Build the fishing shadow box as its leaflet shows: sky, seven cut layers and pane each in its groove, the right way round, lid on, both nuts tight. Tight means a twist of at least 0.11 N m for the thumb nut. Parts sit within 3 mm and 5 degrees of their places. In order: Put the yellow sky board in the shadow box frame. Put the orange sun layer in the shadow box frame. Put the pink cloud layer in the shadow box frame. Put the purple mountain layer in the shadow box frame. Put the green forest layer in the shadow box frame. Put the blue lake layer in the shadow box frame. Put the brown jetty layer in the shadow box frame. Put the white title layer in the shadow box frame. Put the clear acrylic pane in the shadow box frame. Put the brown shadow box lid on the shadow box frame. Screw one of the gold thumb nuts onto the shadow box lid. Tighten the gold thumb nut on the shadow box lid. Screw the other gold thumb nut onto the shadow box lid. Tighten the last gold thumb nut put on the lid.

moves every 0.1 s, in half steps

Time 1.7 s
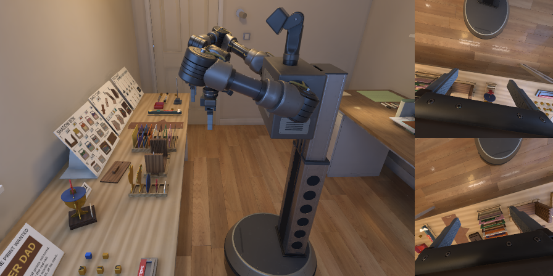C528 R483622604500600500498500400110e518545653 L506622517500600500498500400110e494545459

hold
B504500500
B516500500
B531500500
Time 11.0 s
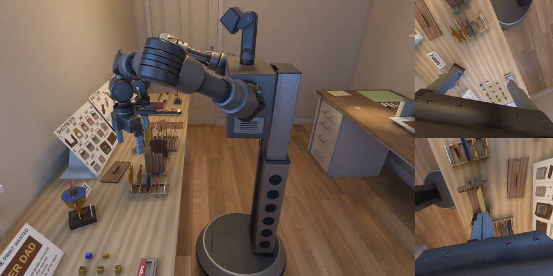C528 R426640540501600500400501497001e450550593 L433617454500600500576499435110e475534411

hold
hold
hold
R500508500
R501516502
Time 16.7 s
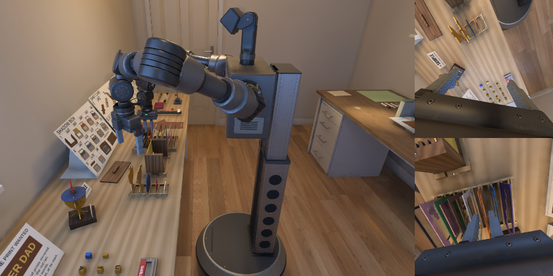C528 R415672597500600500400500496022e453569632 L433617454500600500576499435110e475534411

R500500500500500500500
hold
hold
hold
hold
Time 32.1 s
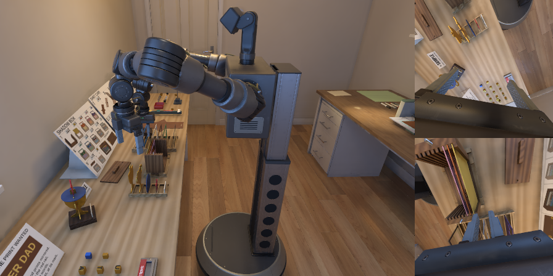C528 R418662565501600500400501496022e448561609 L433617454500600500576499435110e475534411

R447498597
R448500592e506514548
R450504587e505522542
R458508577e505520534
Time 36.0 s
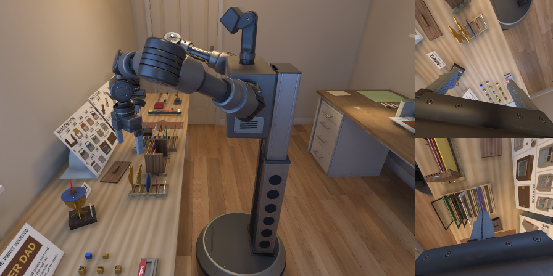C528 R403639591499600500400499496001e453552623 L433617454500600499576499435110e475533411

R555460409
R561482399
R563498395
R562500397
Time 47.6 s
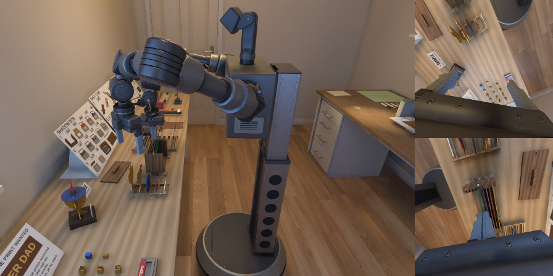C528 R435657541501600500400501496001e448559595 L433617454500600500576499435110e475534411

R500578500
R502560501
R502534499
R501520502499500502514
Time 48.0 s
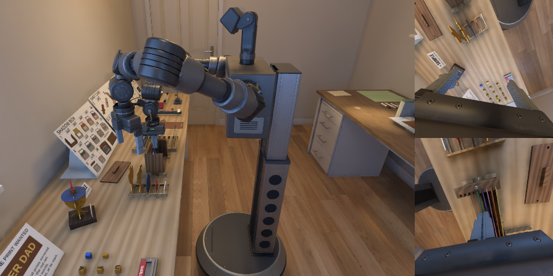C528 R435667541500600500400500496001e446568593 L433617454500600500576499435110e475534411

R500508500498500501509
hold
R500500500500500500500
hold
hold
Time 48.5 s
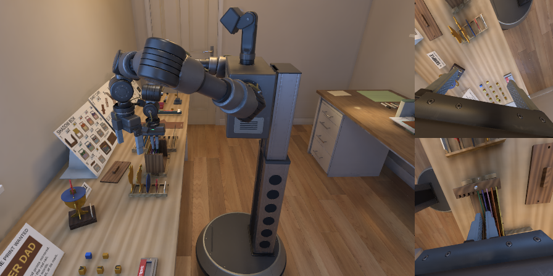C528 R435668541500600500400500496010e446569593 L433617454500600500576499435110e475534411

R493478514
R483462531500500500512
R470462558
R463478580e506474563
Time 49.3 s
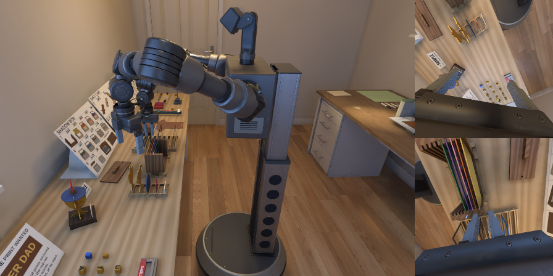C528 R422662568500600499400500496022e448562613 L433617454500600500576499435110e475534411

R451500597
R452502595
R456504586
R462508578502500499500
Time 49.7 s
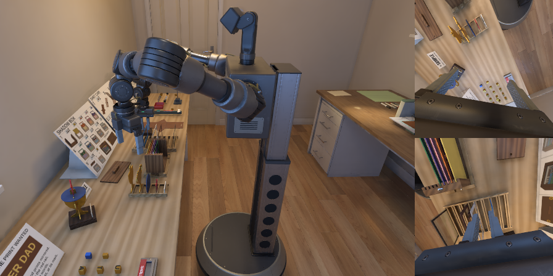C528 R413662586500600499400500496022e451563624 L433617454500600500576499435110e475534411

R467512564
R474516552
R481518538e502520516
R488518526e502522516
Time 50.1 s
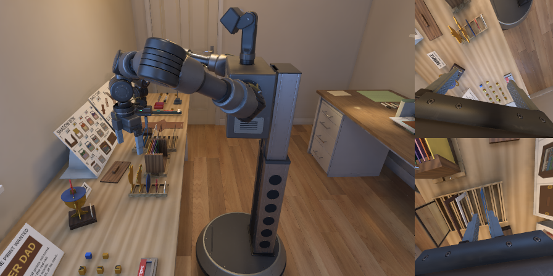C528 R409666595501600500400501496022e452565627 L433617454500600500576500435110e475534411

R493510514e500518508
hold
hold
hold
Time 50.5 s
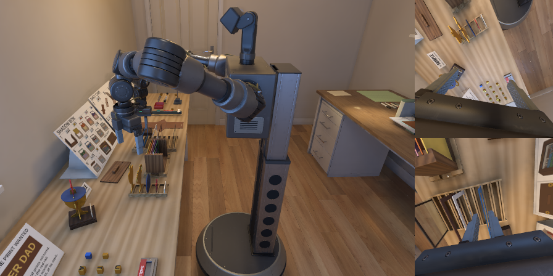C528 R408667597500600500400500496022e452568629 L433617454500600500576499435110e475533411

hold
R500514500
R500528500498500501500
R500532500
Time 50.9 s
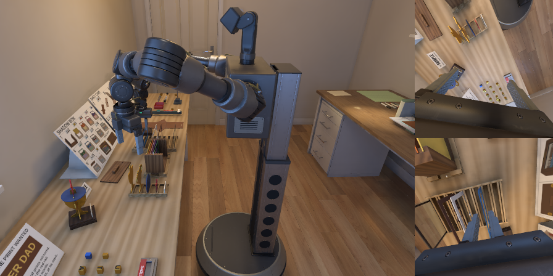C528 R408670596500600500400500496022e451569628 L433617454500600500576499435110e475534411

R500522500
R500512500
hold
hold
R500500500500500500478
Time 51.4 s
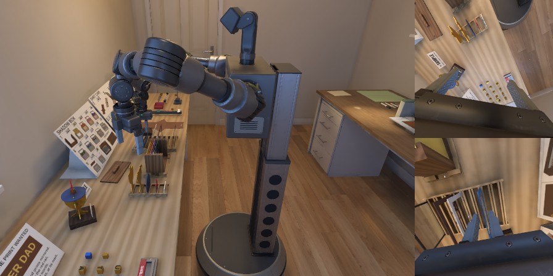C528 R408672596500600499400500496022e451572628 L433617454500600500576499435110e475533411

hold
hold
hold
hold
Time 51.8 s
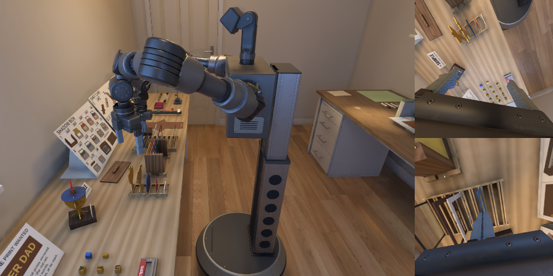C528 R408672596500600499400500496001e451572628 L433617454500600500576499435110e475534411

hold
R502470499
R500440500
R500408500
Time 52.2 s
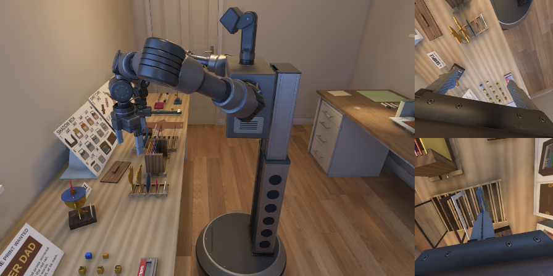C528 R408665596500600499400500496001e452568629 L433617454500600499576499435110e475533411

R501394498
R501382496
R505384488
R520400464
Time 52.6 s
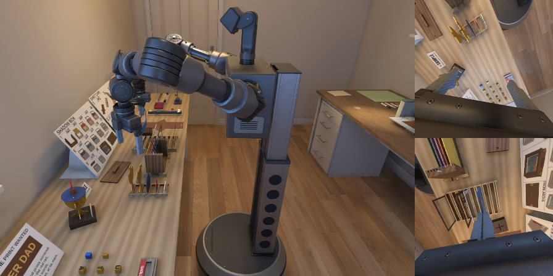C528 R408643595500600499400500496001e455554630 L433617454500600499576499435110e475534411

R537426435
R550458413
R554482399
R557498394e488490447
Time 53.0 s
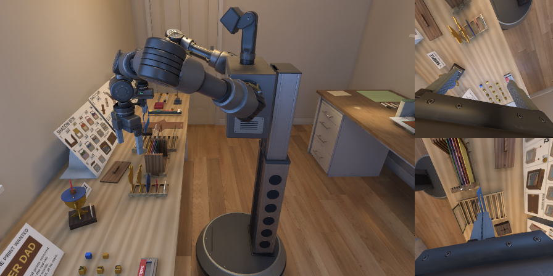C528 R418635577500600500400500496001e455547625 L433617454500600499576499435110e475534411

R557500392500500500500
R557500394
R558500396
R555500401
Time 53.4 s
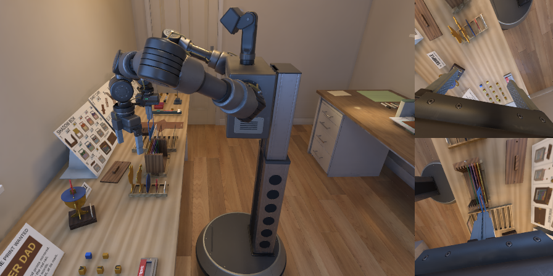C528 R429635556500600500400500496001e453546612 L433617454500600499576499435110e475534411

R551500408e499480426
R542506423e503480431
R534512440
R523520463
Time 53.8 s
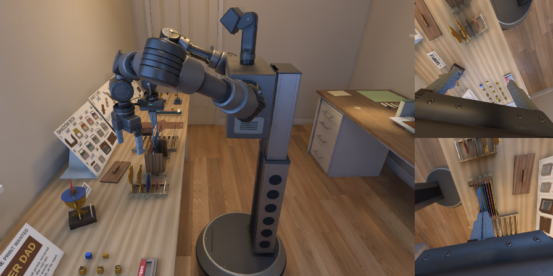C528 R437637542500600500400500496001e452544598 L433617454500600500576500435110e475534411

R512524482
R503518495
hold
hold
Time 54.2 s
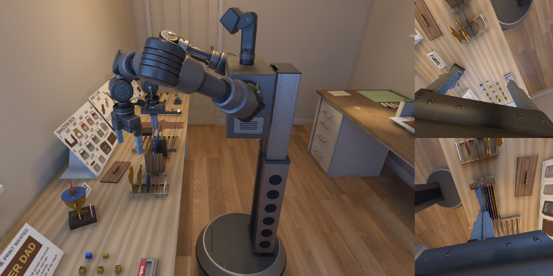C528 R437639541500600500400500496001e451546596 L433617454500600499576499435110e475534411

hold
hold
hold
R501508502
R501516502
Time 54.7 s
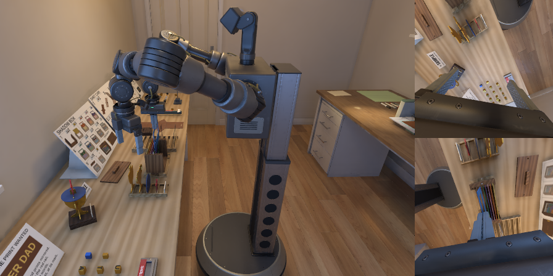C528 R437639541500600500400500496001e451547596 L433617454500600500576499435110e475534411

R502518501
R500516500
R500516500
R500518500
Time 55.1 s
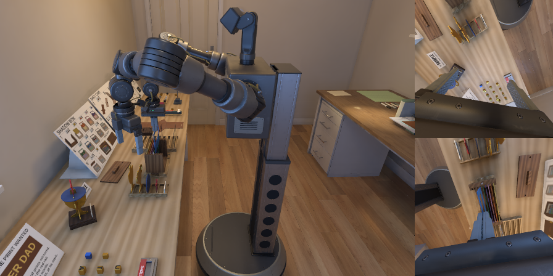C528 R438643541500600500400500496001e450549596 L433617454500600500576499435110e475534411

hold
hold
R500500500
hold
hold
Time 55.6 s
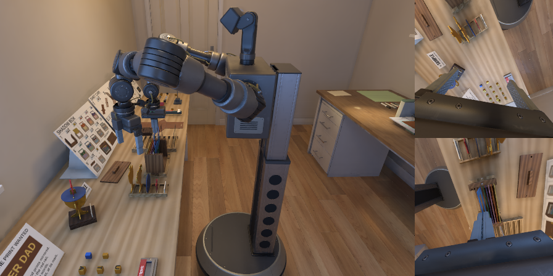C528 R438645541500600500400500496001e450550596 L433617454500600500576499435110e475534411

R500528500
R500560500
R501586502
R500590500
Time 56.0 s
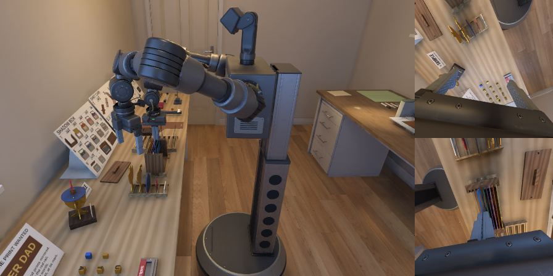C528 R438657541500600500400500496001e448557595 L433617454500600500576499435110e475534411

R500578500500500500500
R502558499
R500534500
R502520499500500500514
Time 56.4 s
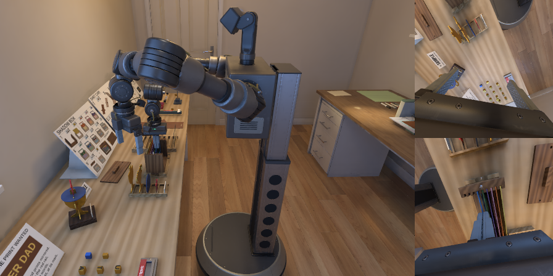C528 R438667541500600500400500496001e446567593 L433617454500600500576499435110e475534411

R500508500500500500509
hold
hold
hold
hold
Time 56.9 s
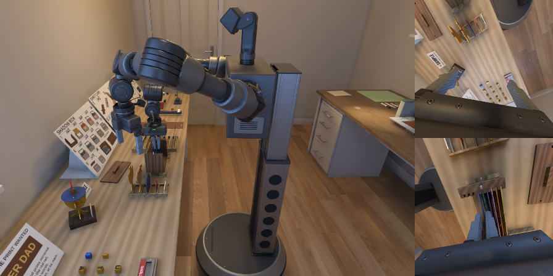C528 R438668541500600500400500496010e446568593 L433617454500600500576499435110e475534411

R497478519
R494460541500500500512
R490462573e507458566
R488480596e509472589
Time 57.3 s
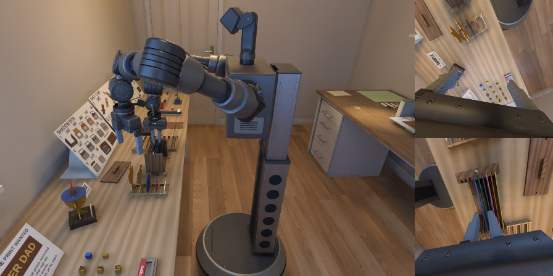C528 R436662550500600500400500496022e447563600 L433617454500600500576500435110e475534411

R484492614e512486602
R483498618e517492603
R485500618
R485500616
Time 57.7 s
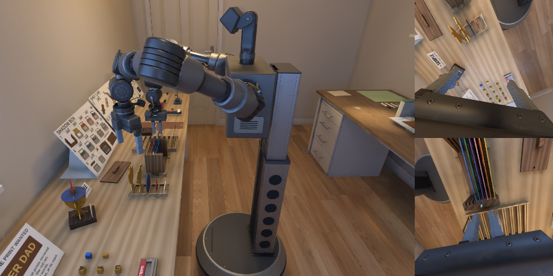C528 R434662570500600500400500496022e450560620 L433617454500600500576499435110e475533411

R487502609
R487506601
R489512584
R491518568
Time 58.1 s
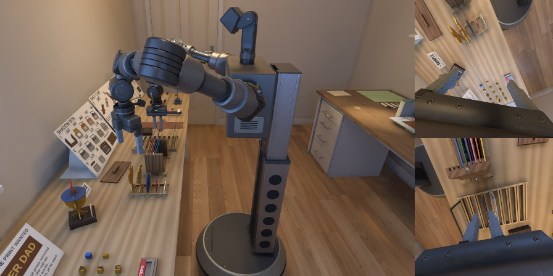C528 R431663592500600499400500496022e456561636 L433617454500600500576499435110e475533411

R494520547
R496518532
R498512515
hold
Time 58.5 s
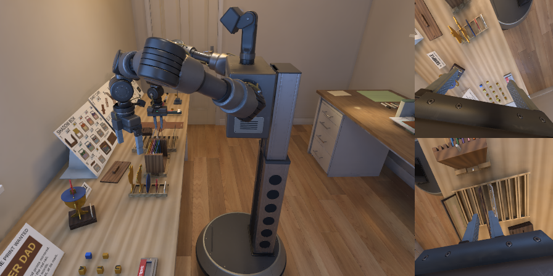C528 R430667597501600500400500496022e458563641 L433617454500600500576499435110e475533411

hold
R500498500
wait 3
R499514498
R501528498
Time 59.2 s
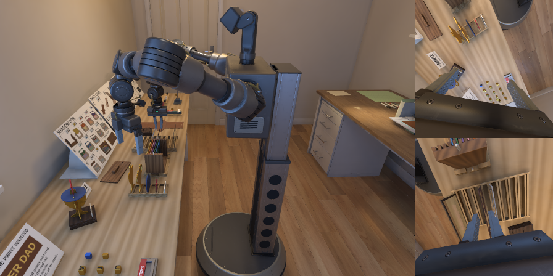C528 R430667597500600500400500496022e458564641 L433617454500600500576499435110e475533411

R502532499
R501524502501500502500
hold
R502504499
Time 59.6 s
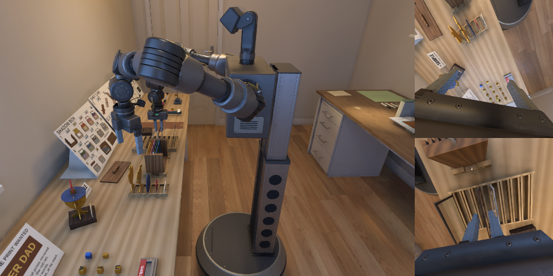C528 R430672597500600500400500496022e457567640 L433617454500600499576499435110e475533411

hold
R500500500500500500478
hold
hold
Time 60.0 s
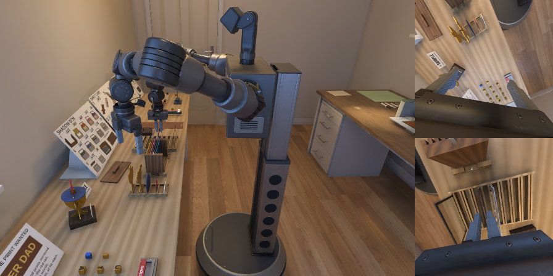C528 R430672597500600500400500496006e457567640 L433617454500600500576499435110e475533411

hold
hold
hold
R500474500e504474499
R500444500
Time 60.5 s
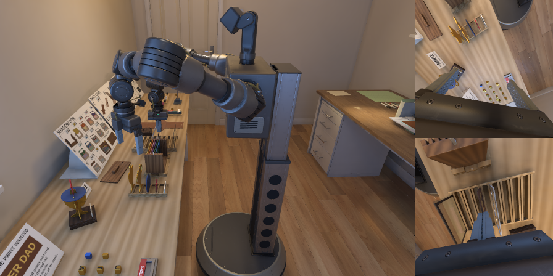C528 R430671597500600500400500496001e457566640 L433617454500600499576499435110e475533411

R499414498
R501400498
R501390498
R502388491
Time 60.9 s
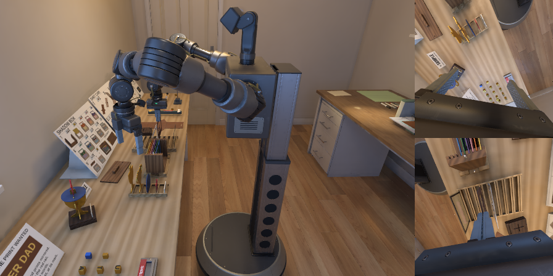C528 R430652597499600500400499496001e461553642 L433617454500600500576499435110e475534411

R505400470
R510418442
R517448413e487456435
R518476396
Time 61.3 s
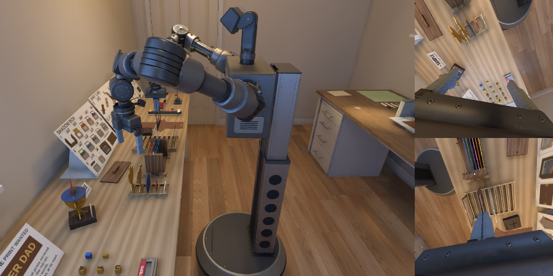C528 R432636587499600500400499496001e462542636 L433617454500600499576499435110e475534411

R520494385
R520500385
R520500387
R521500389
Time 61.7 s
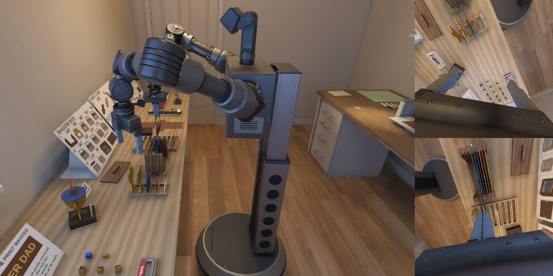C528 R436635565500600500400500496001e456541618 L433617454500600499576499435110e475533411

R519500398
R518500404
R515506422
R511514439
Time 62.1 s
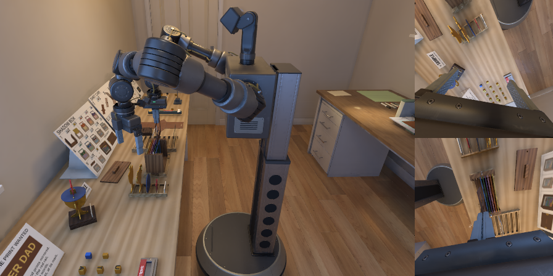C528 R439635546500600501400500496001e453542601 L433617454500600500576499435110e475533411

R507522463
R503524481
R500516494
hold
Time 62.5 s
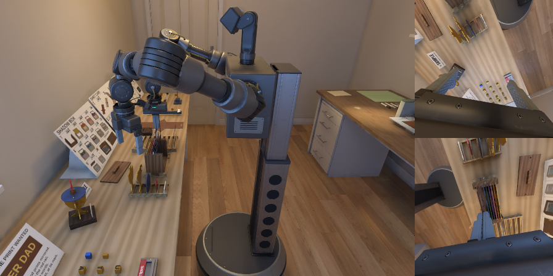C528 R440639541500600500400500496001e452545596 L433617454500600499576499435110e475534411

hold
hold
hold
R501506502
R501514502
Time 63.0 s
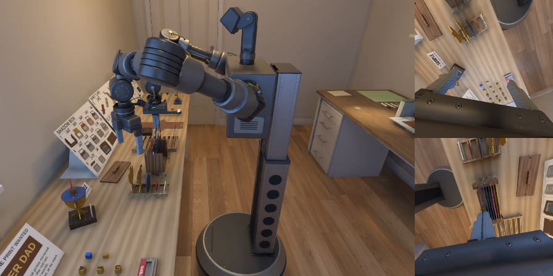C528 R440639541500600500400500496001e452545596 L433617454500600500576499435110e475534411

R501518502
R500516500e498506499
R500518500e498506499
R502518499
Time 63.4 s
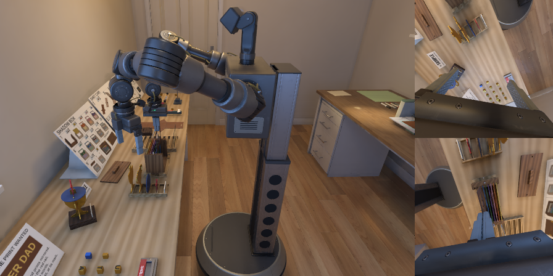C528 R440643541500600500400500496001e451547596 L433617454500600500576499435110e475534411

hold
R500504500
hold
hold
hold
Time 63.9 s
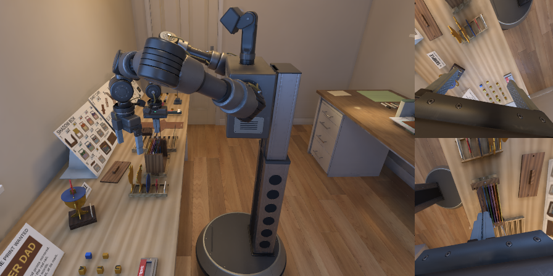C528 R440645541500600500400500496001e451548595 L433617454500600500576499435110e475534411

R500528500
R500560500
R501586502
R501590502
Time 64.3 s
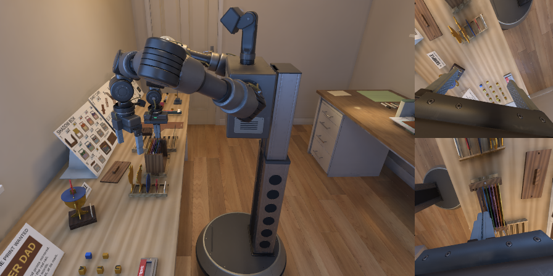C528 R440654541500600500400500496001e449555594 L433617454500600500576500435110e475534411

R501578502
R502558499
R502534499
R502520499500500500514
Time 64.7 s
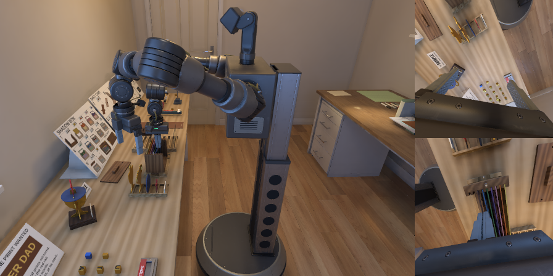C528 R440667541500600500400500496001e447565592 L433617454500600500576499435110e475534411

R500508500500500500509
hold
hold
hold
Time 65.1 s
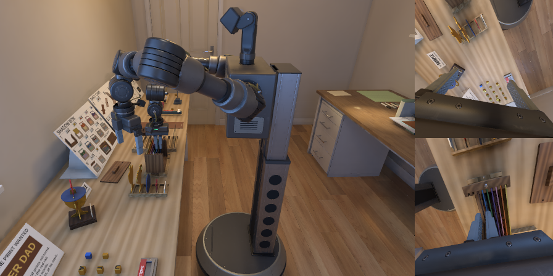C528 R440668541500600500400500496010e447566592 L433617454500600500576499435110e475534411

hold
hold
R494480518
R488462540500500500512
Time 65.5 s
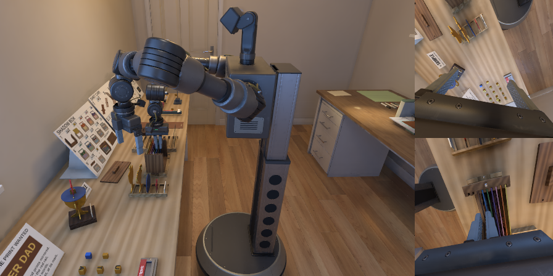C528 R440667542500600500400500496010e447565593 L433617454500600500576499435110e475534411

R477462572
R471478596e508474587
R465494612e512482594
R464498617
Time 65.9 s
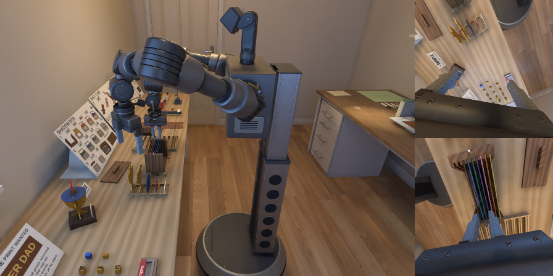C528 R435662556500600500400500496022e448559609 L433617454500600500576500435110e475533411

R464500615
R464500615
R468502608
R470506599
